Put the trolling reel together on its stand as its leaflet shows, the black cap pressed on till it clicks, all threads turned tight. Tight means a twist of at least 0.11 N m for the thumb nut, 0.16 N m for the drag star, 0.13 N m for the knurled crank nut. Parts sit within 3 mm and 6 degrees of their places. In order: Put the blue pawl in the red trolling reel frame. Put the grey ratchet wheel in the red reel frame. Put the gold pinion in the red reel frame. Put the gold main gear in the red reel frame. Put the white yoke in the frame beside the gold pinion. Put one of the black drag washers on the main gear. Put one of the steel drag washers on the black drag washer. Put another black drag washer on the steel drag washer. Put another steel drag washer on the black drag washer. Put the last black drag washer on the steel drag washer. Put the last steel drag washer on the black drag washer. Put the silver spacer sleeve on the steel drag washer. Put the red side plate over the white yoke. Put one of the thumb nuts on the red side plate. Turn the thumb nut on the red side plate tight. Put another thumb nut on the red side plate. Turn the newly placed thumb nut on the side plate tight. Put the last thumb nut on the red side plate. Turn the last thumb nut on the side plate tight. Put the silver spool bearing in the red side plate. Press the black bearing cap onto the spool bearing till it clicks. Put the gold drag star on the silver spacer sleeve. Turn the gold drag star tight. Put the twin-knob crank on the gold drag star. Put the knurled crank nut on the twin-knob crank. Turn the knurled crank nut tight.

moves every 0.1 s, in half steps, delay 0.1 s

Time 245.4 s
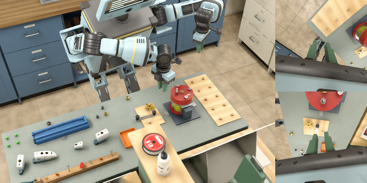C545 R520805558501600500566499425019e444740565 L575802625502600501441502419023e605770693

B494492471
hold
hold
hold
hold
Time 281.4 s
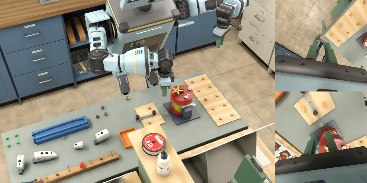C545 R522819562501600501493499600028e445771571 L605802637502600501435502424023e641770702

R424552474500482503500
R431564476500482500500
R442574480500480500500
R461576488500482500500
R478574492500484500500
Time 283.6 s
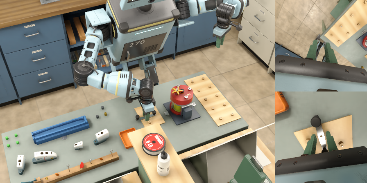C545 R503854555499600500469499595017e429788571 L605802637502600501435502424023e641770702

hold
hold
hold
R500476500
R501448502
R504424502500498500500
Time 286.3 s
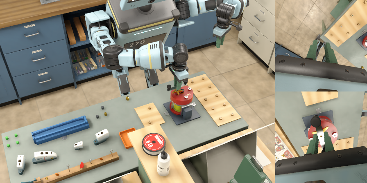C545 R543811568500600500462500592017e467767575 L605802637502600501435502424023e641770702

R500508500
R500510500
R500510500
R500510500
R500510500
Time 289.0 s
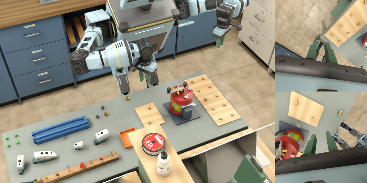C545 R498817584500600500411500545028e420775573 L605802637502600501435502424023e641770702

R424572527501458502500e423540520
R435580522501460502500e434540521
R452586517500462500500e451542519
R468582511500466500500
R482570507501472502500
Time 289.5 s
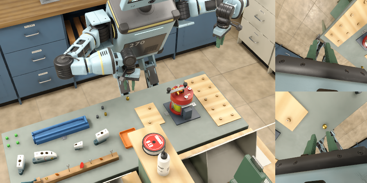C545 R481839590500600500400500509028e404786579 L605802637502600500435502424023e641770702

R493550504500480500500
R498526501
R500508500500498500500
hold
hold
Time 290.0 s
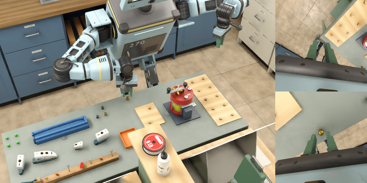C545 R479848590499600500400499496028e403790579 L605802637502600501435502424023e641770702

R500508500
R500518500
R500522500
R500522500
R500520500
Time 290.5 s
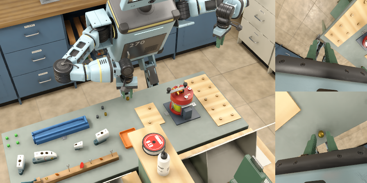C545 R479853590499600500400499497028e403792579 L605802637502600501435502424023e641770702

R500518500
R500512500
hold
hold
R500498500500500500472
hold
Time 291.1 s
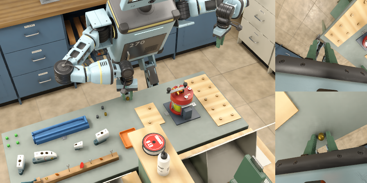C545 R479855590499600500400499497028e403793579 L605802637502600501435502424023e641770702

hold
hold
hold
hold
R502472499500494500500
R506442498500486500500
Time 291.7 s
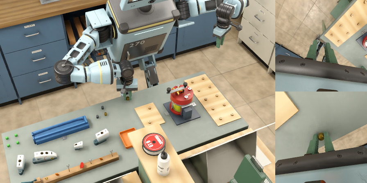C545 R479853590499600500400499495017e403792579 L605802637502600501435502424023e641770702

R519420495500474500500e518454490
R534410490500464500500
R550410482501462502500
R563418479501462502500
R575426475500460500500
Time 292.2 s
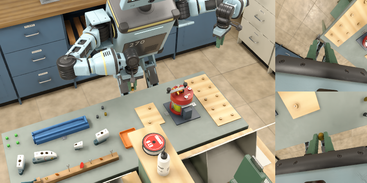C545 R490829587499600500407500464017e414780574 L605802637502600501435502424023e641770702

R581436472500462500500
R585442471500462500500
R588446469499462498500e586470491
R591452469499462498500e588468497
R594456469497460500500
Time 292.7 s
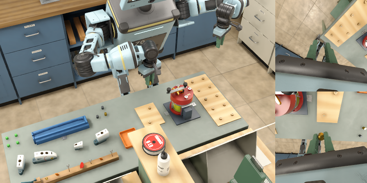C545 R514813578500600501427500432017e438772571 L605802637502600501435502424023e641770702

R595460468497460500500
R594464466499462498500
R590478467499464498500
R582496471499468498500
R556518480499476498500
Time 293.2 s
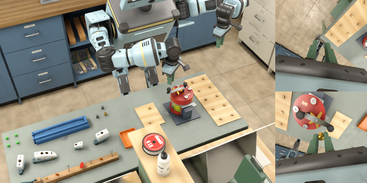C545 R539805569500600500455500411017e464769574 L605802637502600501435502424023e641770702

R530530489499484498500
R509524495499492498500
hold
hold
R500500500
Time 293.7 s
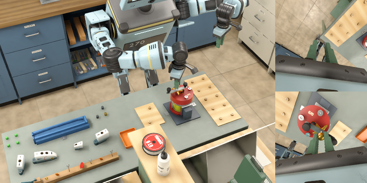C545 R542809568501600500462500407017e467771574 L605802637502600501435502424023e641770702

hold
R500504500
R500508500501498502500
R500510500
R500508500
R500508500
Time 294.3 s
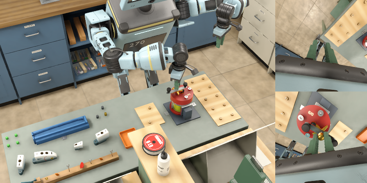C545 R543811568500600500463500407017e467772574 L605802637502600501435502424023e641770702

R500510500
R500510500
R500508500
hold
R500502500
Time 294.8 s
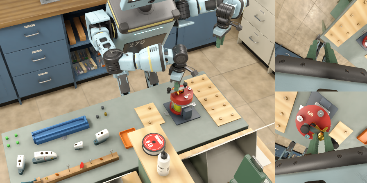C545 R543813568500600500463500407017e467773574 L605802637502600501435502424023e641770702

hold
hold
R500500500500548500500
R500500500500596500500
R500500500500610500500
R500500500500612500500e498488501
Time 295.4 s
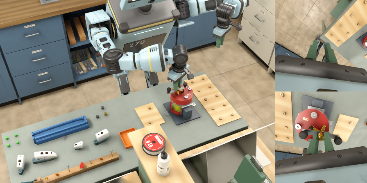C545 R543813568500600500418500442017e467773574 L605802637502600501435502424023e641770702

R500500500500612500500
R500500500500612500500
R500500500500612500500
R500500500500612500500
R500500500500612500500e500484503
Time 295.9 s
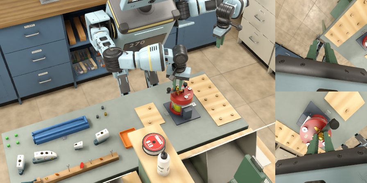C545 R543813568500600500406500535017e466770574 L605802637502600501435502424023e641770702

R500500500500612500500
R500500500500612500500
R498502501500614500500
R498502501500612500500
R498502501501612502500
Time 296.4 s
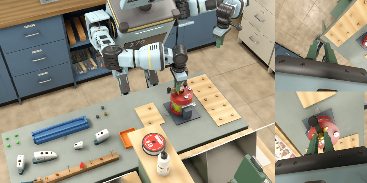C545 R543813568501600500497500600017e466767575 L605802637502600501435502424023e641770702

R498502501500612500500e501484504 Le500502500
R498502501500612500500
R498502501501612502500
R500502503501612502500
R500502503500612500500
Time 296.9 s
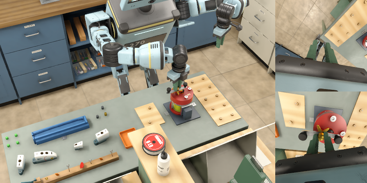C545 R543813568501600500587500550017e466763576 L605802637502600501435502424023e641770702

R500502503500614500500
R498502501501612502500e501480507
R500502503501612502500
R500502503500612500500
R500502503500612500500
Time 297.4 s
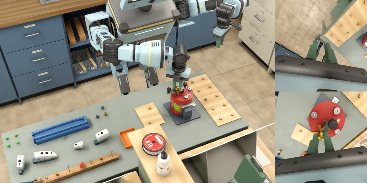C545 R543813568501600499585499447017e466759578 L605802637502600501435502424023e641770702

R500502503501612502500
R500502503501604502500
R500502503500564500500
R500502503500522500500
hold
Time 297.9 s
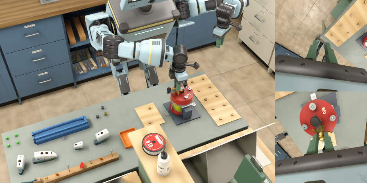C545 R543813568500600499529499404017e466756579 L605802637502600501435502424023e641770702

hold
R500500500
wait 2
R500500500500500500500
R500500500500498500510
R500500500500462500506
R498502501501416502500
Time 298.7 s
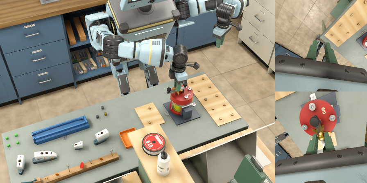C545 R543813568500600499529499404026e466756579 L605802637502600501435502424023e641770702

R500502500501392502500
R502500499500388500500
R500500500500386500500
R500500500500386500500
R500500500500386500500
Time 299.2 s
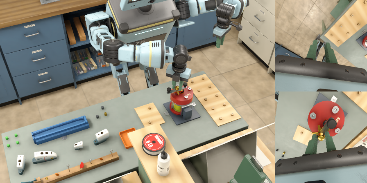C545 R543813568500600500598500480023e466762577 L605802637502600501435502424023e641770702

R500500500500388500500
R500500500500388500500
R500500500500386500500
R500500500500386500500
R500500500500386500500e503508497
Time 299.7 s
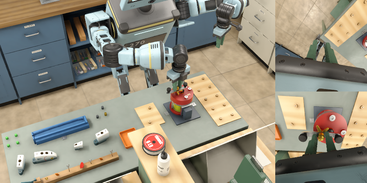C545 R543814568500600499563500578023e466766575 L605802637502600501435502424023e641770702

R500500500500386500500
R500500500500388500500
R500500500500388500500
R502500499500386500500
R500500500501386502500
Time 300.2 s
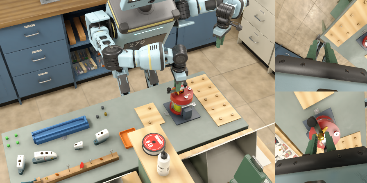C545 R543813568501600499471501596023e466768575 L605802637502600501435502424023e641770702

R500500500501386502500
R500500500500388500500
R500500500500388500500
R500500500500386500500
R500500500500386500500
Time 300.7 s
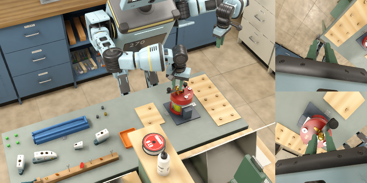C545 R543813568500600500400500508023e467772574 L605802637502600501435502424023e641770702

R500500500498388501500
R500500500500386500500
R500500500500386500500e500498500
R499502498500394500477
R500500500500466500500
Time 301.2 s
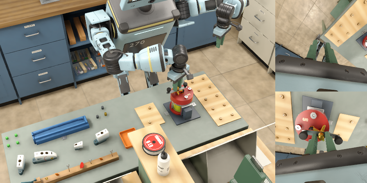C545 R543813568500600500438500422023e467773574 L605802637502600501435502424023e641770702

R500500500500556500500
R500500500500604500500
R500500500500614500500
R500500500500614500500
R500500500500616500500
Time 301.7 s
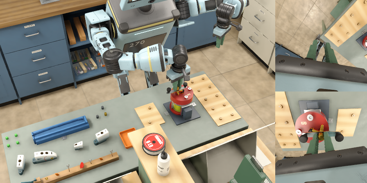C545 R543814568500600500407500464017e466772574 L605802637502600501435502424023e641770702

R500500500500616500500e498488501
R500500500500614500500
R500500500500614500500
R500500500500614500500
R500500500500616500500
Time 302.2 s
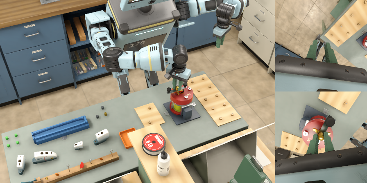C545 R543814568500600500426500567017e466770574 L605802637502600501435502424023e641770702

R500500500500616500500e500486503
R500500500500614500500
R500500500500614500500
R500500500500614500500
R500500500500614500500e499482506
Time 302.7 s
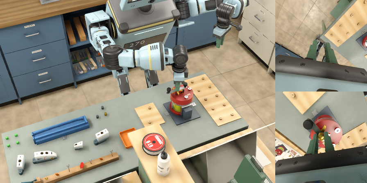C545 R543814568500600500526500596017e466767575 L605802637502600501435502424023e641770702

R500500500500616500500
R500500500500616500500
R500500500500614500500
R498500501500614500500
R498500501500614500500
